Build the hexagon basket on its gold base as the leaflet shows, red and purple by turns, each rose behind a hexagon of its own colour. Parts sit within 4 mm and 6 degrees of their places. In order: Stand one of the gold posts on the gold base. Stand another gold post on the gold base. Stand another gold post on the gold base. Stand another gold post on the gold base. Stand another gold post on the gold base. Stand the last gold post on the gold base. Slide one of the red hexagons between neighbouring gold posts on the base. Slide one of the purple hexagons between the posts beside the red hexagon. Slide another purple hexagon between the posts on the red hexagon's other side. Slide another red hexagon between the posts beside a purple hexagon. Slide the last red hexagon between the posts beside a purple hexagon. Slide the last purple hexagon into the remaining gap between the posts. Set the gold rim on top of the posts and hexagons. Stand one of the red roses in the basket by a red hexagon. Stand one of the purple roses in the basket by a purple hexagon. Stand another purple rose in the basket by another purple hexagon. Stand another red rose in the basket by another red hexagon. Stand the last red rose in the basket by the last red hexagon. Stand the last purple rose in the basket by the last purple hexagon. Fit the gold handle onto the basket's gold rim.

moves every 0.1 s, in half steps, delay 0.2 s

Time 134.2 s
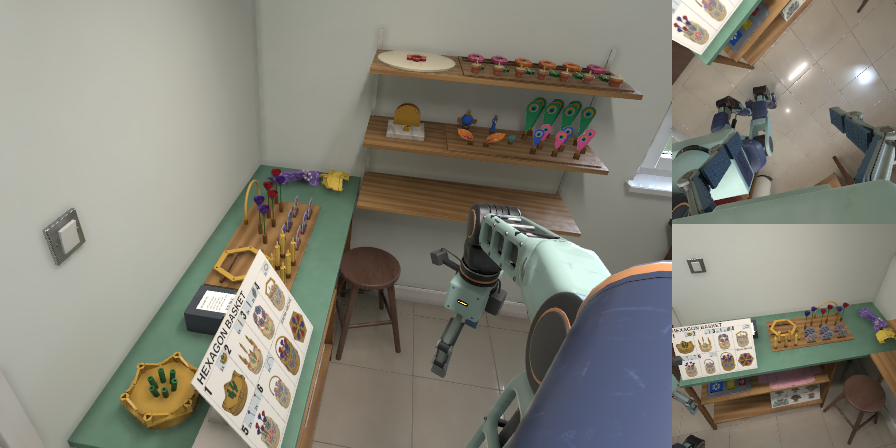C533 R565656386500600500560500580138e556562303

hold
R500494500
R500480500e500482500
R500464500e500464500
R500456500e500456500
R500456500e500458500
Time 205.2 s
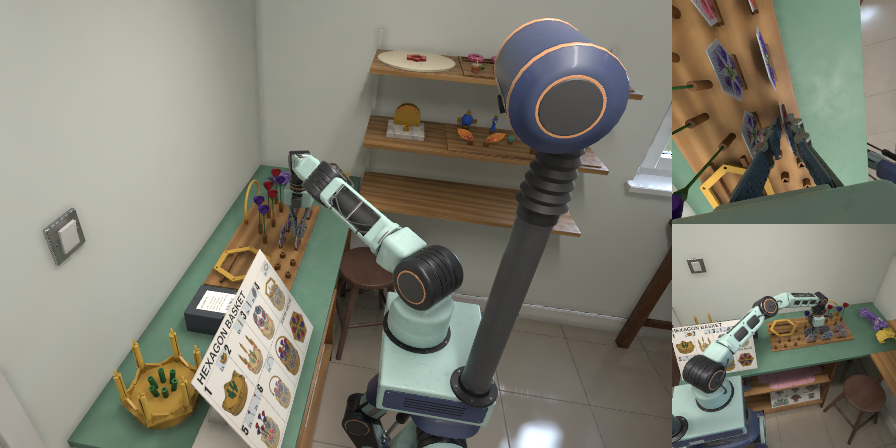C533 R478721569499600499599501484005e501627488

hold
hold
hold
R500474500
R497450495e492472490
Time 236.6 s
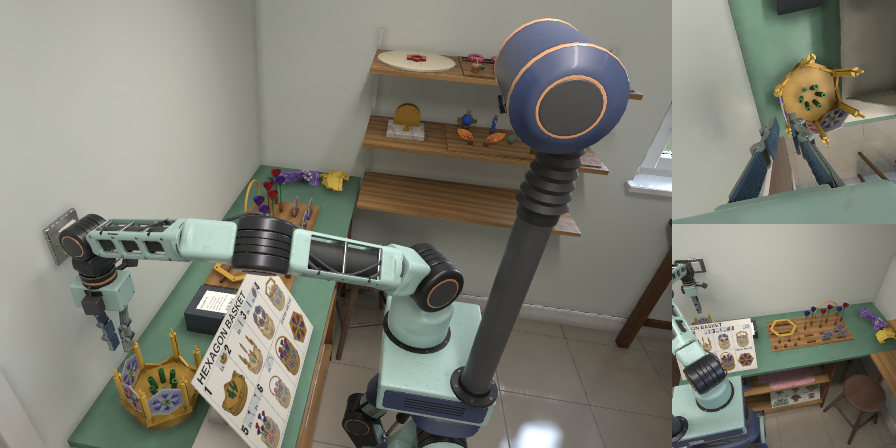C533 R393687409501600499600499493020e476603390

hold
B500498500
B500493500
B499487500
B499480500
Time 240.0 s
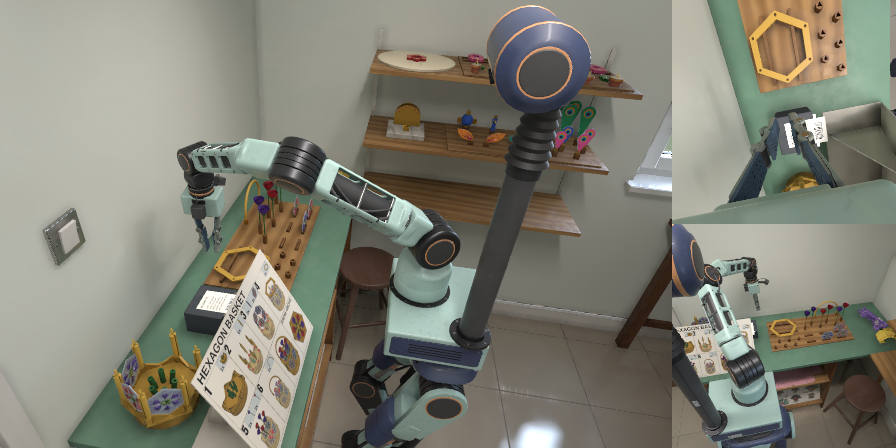C533 R425684501502600509599499490020e487590441

R550500614510502498500e495506540
R551500616510502498500e494508548
R551500618512502499500e497506550
R552500615512502499500e497508552
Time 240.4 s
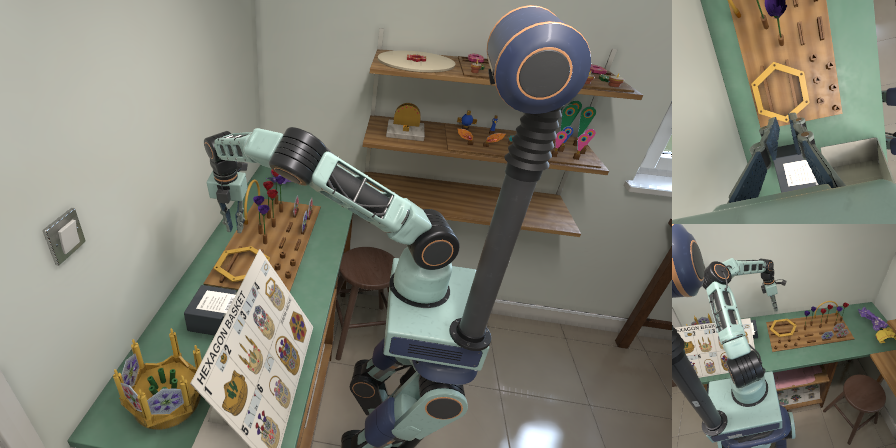C533 R436684526503599516599499488020e486590451

R550500614510502498500e498512556
R551500616510502498500e499514562
R551500618510502500500e502516563
R551500616510502500500
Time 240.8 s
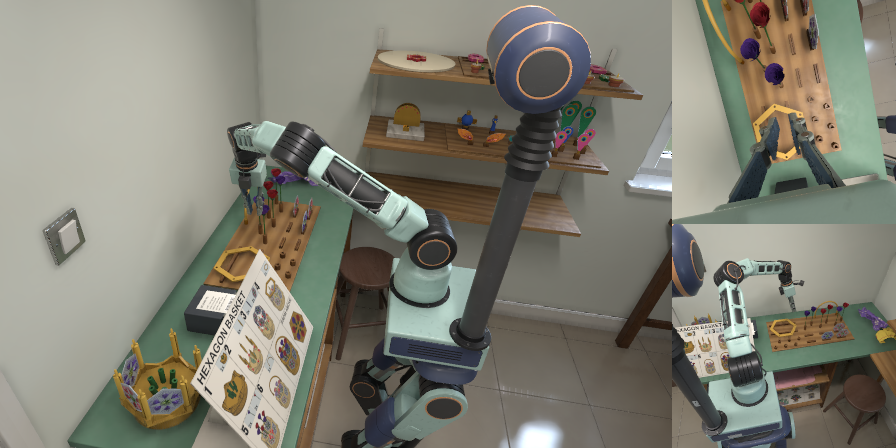C533 R447685552504597523599499487020e485593464

R551502616510502500500
R551508616510502500500
R548518612510502500500
R545534609508500500500
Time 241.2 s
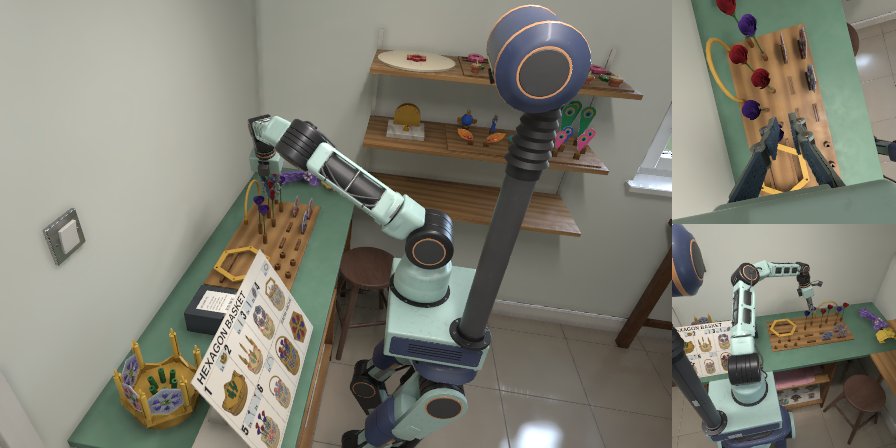C533 R458685578505595529599499485020e487598480

R542548603506500501500
R532558589506500501500
R522562571e512564555
R513562550504500501500e510556543
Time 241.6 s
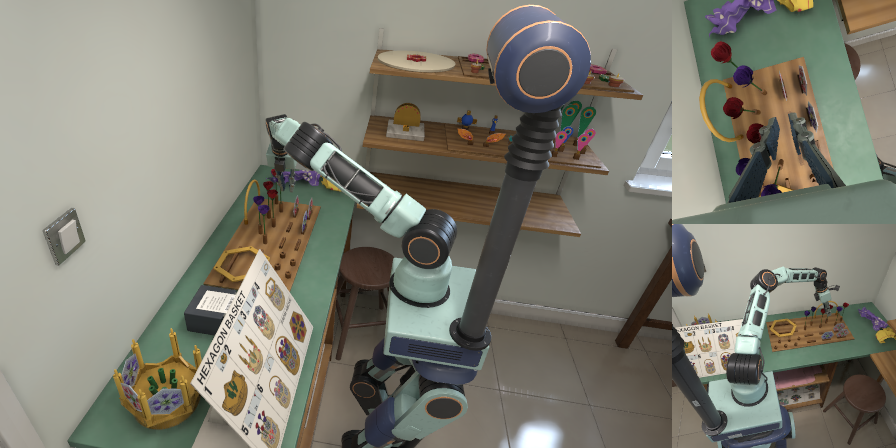C533 R468693601506594534599499484020e491609498

R507556533e507544531
R504540520
R501528512
R497514507
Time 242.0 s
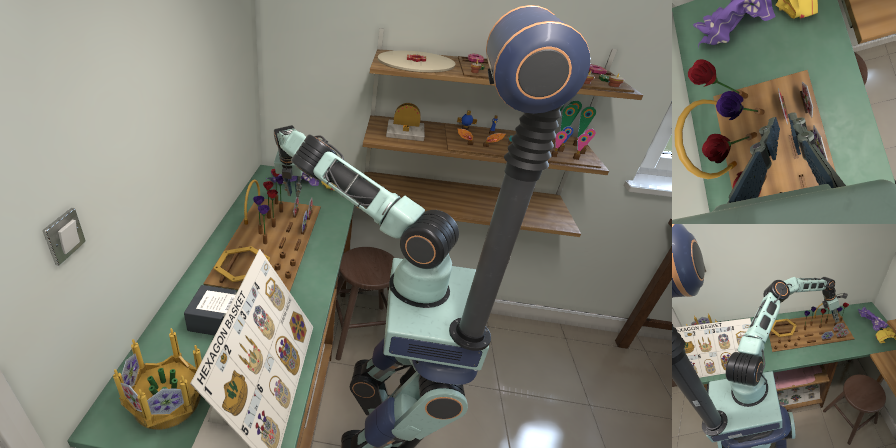C533 R471705611506593536599500484020e493619506

hold
hold
hold
hold
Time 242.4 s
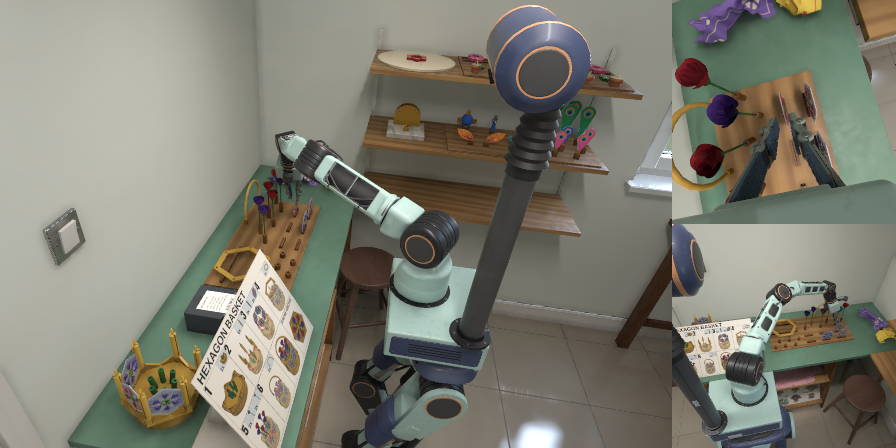C533 R471708612506593536599500484020e494621507

R503536514
R504568526500500500497
R506564525
R503530512
hold
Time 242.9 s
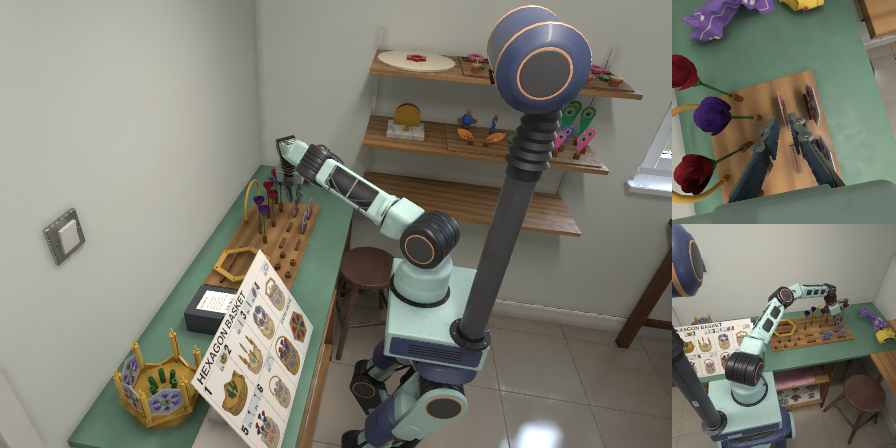C533 R471717616506593536599500484017e496629512

hold
hold
R498500500500500500483
hold
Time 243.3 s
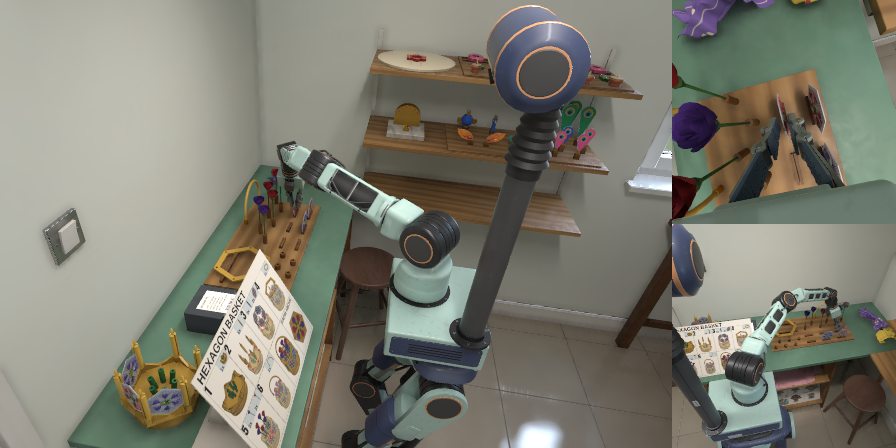C533 R472719617506593536599500484017e497630512

hold
hold
hold
hold
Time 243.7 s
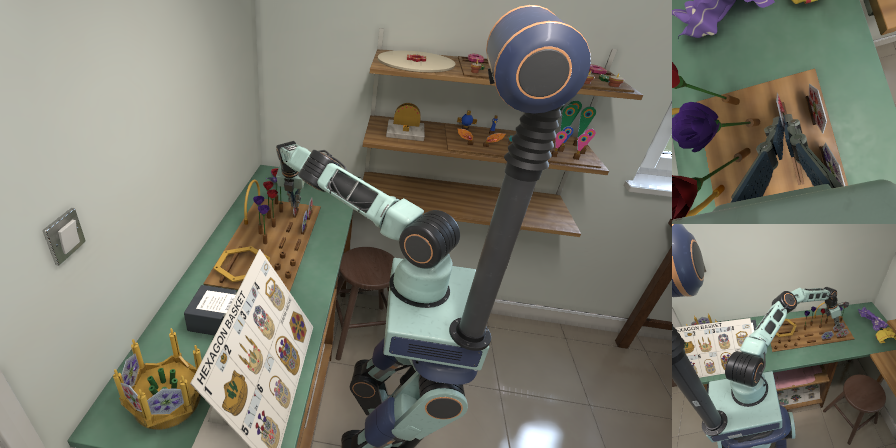C533 R471719617506593536599500484004e497630512

hold
hold
R500474500
R499448496
R496424474498500500500
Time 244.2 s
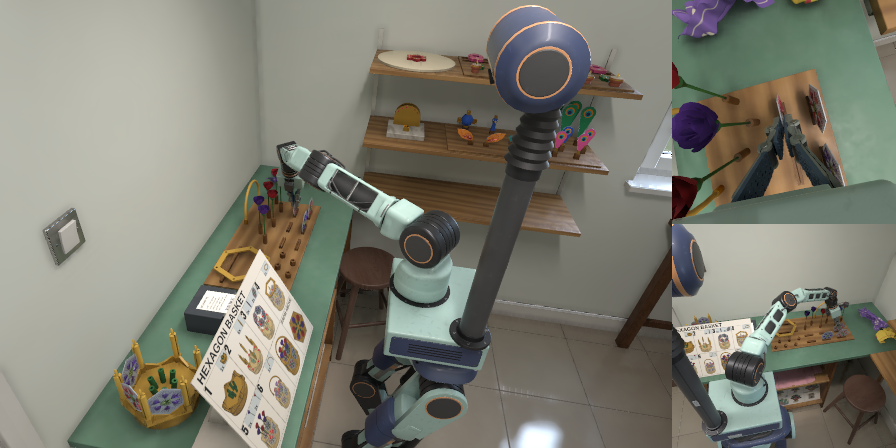C533 R471719617506593536599500484004e497629512

R490420447
R481434414496500499500e462424420
R477458388493500497500
R475476379493500497500
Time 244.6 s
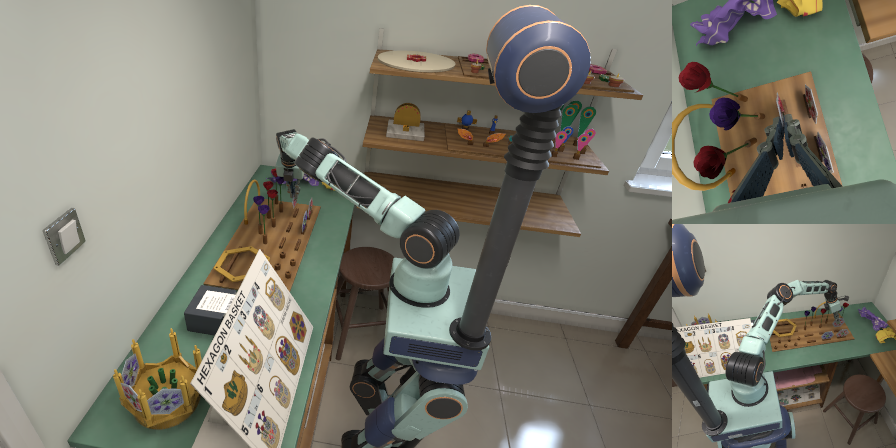C533 R470703609504593536599501485004e491613501

R474480375492500500500
R474482377490500500500
R474482377487498499500
R474482373487498499500e495458415
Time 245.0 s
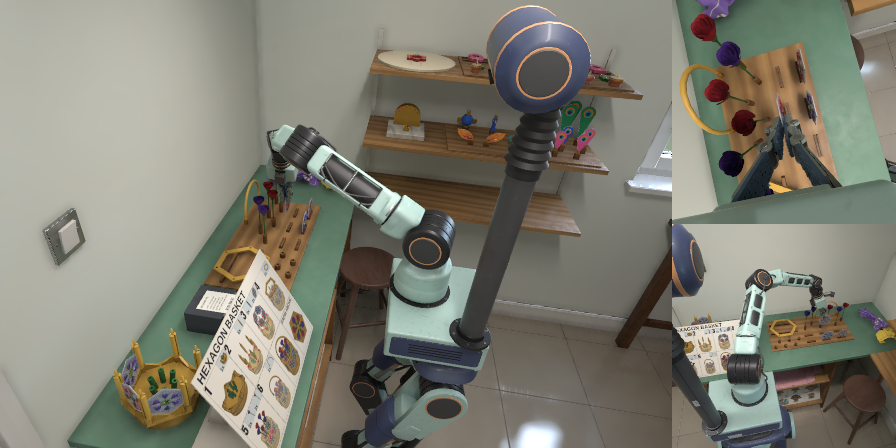C533 R464698583504595531599501485004e487599480

R476482374487500499500
R474482373488500501500
R474482375488498501500
R474480375487498499500
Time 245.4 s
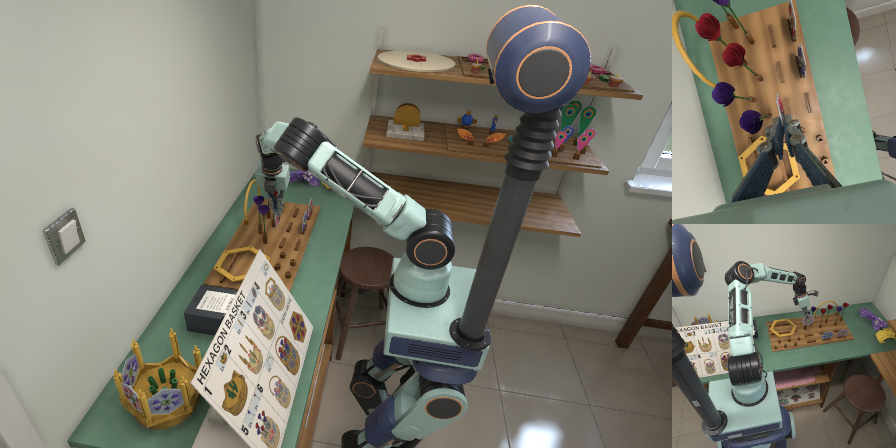C533 R459693555503597524599500486004e487589462

R474480377487498499500e519472430
R474482377488498501500e522474434
R476484376486498501500e525474439
R474482377486500501500
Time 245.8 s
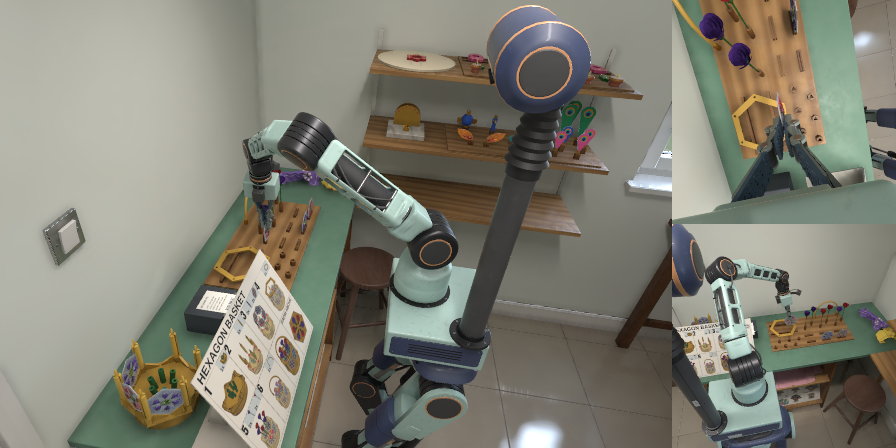C533 R454689528502599516599500488004e492582446

R474482375487500499500
R474480375487498499500
R475482379488498501500
R475482379486498501500
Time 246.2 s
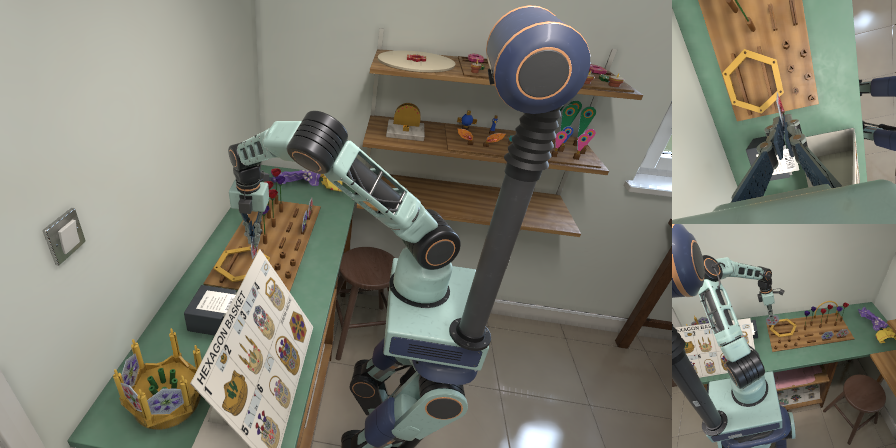C533 R449685501502600507599499489004e499576434

R474482375486498501500e527486457
R474480377488498501500e527490457
R473482379490498502500e526492461
R475482379490498502500e525494466
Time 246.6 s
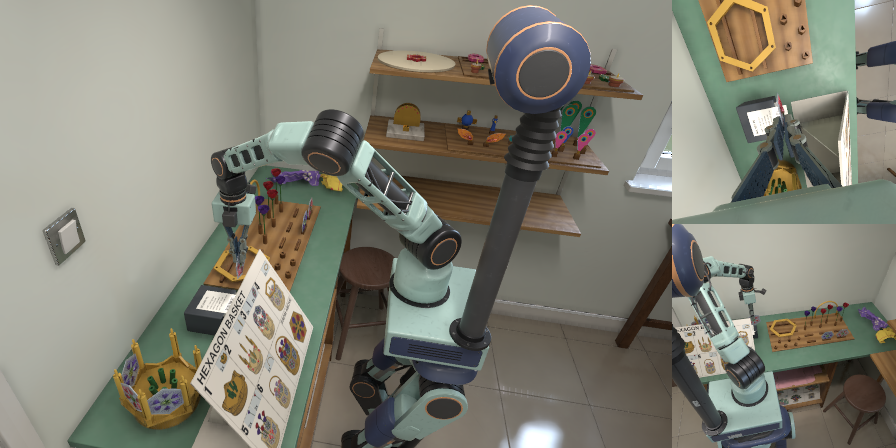C533 R444681474501600498600499491004e505573425

R474482377488498501500e522496469
R474482377490498500500
R475482379492500500500
R474482377492500502500
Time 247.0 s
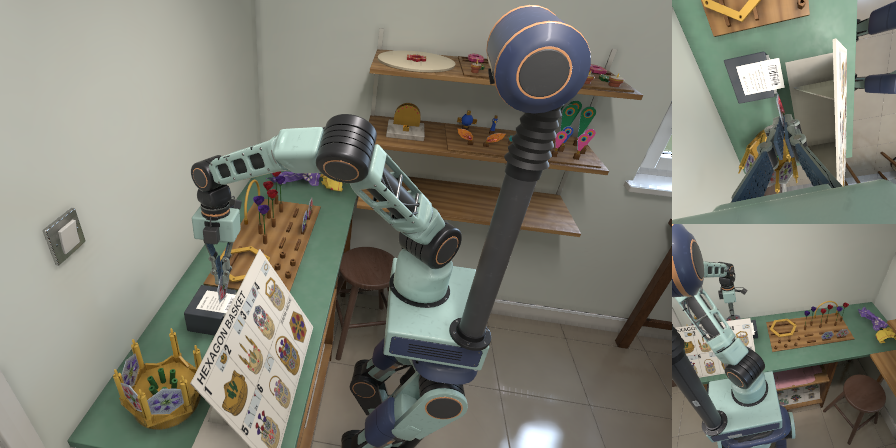C533 R438677447501600492600499492004e510572417

R475482381492498502500
R477484390e508514470
R481490406496500501500e503518469
R485508425
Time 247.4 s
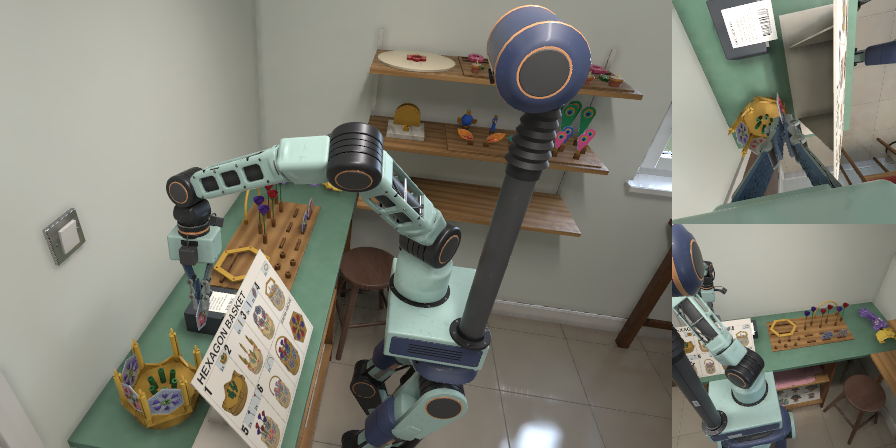C533 R433673421500599487600499493004e513574410

R489522449
R492526473
R498522490
R500514500
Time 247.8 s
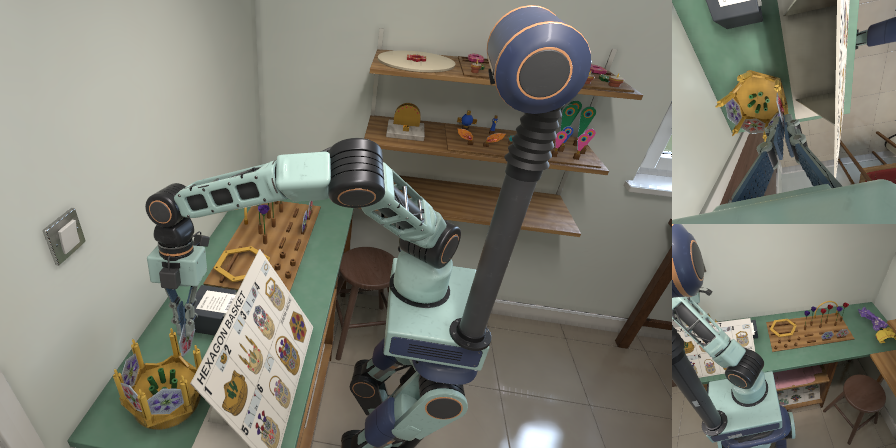C533 R430675407501599486600499493004e512578405

hold
hold
hold
R500528500
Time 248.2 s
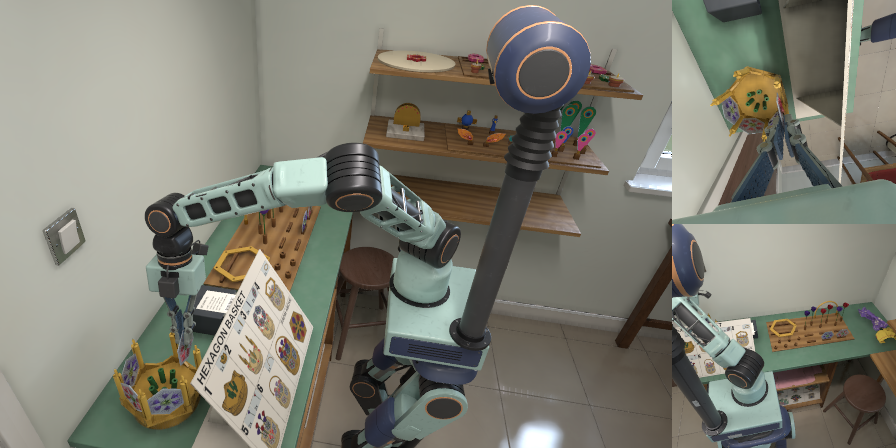C533 R430677406500599486600499493004e512579405

R500556500500500498500
R500558500
R500540500
R502524500
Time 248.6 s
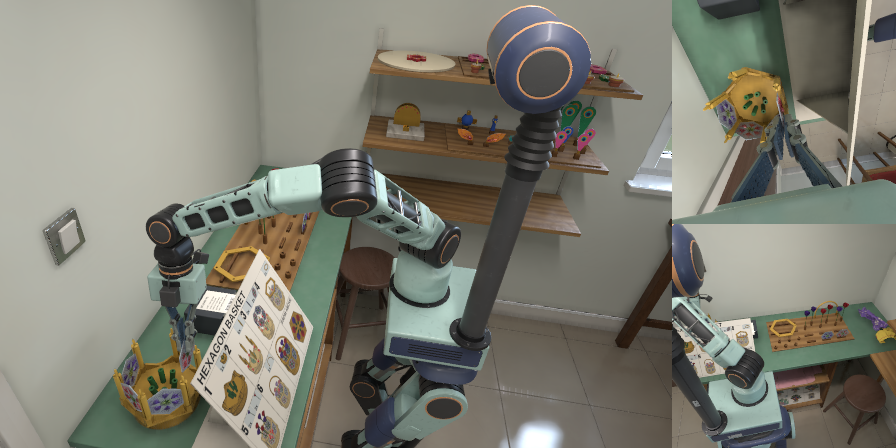C533 R430686406501599485600498493004e508582404

R500514500
R498506500
R500502500
hold
